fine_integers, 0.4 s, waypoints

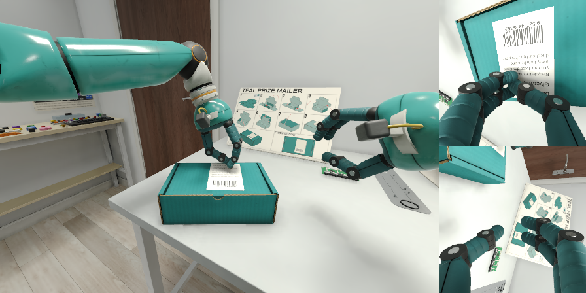R 492 -172 164, 84 29 -46, 44 14 89, 22, tips 0 -20 146, 12 19 146, -12 18 146. L 557 8 97, -7 -36 -93, 15 92 -37, 0, tips 0 2 143, 12 -2 145, -12 -2 145. Base. Head 4 20. Camera 201 7 263, 94 7 -34, 7 -100 0
49218,-17211,16373,13284,18395,11270,2167,0,-2029,14554,1151,1863,14637,-1152,1833,14615,55694,829,9658,-2562,-30407,5809,0,0,231,14298,1151,-163,14518,-1151,-201,14523,0,0,0,709,3481

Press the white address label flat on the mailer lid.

49118,-17218,16272,13296,18406,11264,2180,0,-2040,14554,1152,1845,14636,-1151,1843,14610,57349,953,8487,-2721,-30365,5837,0,0,-727,13802,1152,797,14047,-1152,801,14038,-17,-14,0,682,3479
